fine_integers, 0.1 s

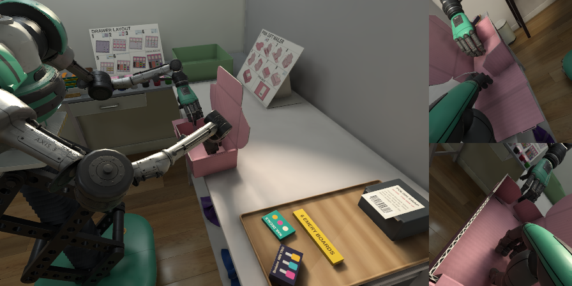R 525 -56 798, 14 3 -99, -7 100 2, 28, tips 15 27 123, 21 68 125, 4 71 126, -13 71 121, -27 74 109. L 484 229 800, 1 0 -100, -16 99 0, 96, tips 15 37 107, 21 -130 107, 3 -130 108, -12 -131 104, -31 -124 84. Base. Camera 364 -720 1346, 20 78 -59, 96 -27 -3
52454,-5560,79759,-1014,29943,332,2790,1492,2661,12349,2088,6798,12452,448,7103,12581,-1263,7139,12131,-2700,7360,10905,48435,22944,80035,-2593,31247,-43,9600,1483,3670,10657,2108,-12961,10655,349,-12982,10810,-1250,-13079,10439,-3061,-12429,8435,0,0,0

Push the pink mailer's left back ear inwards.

52392,-6002,77936,-1065,30010,137,3247,1525,2363,12437,2140,6967,12553,450,7096,12585,-1259,7128,12127,-2706,7374,10905,46951,19960,79477,-3253,31039,42,9600,1566,3596,10640,2118,-12941,10694,351,-12988,10847,-1241,-13130,10479,-3079,-12552,8252,11,7,3
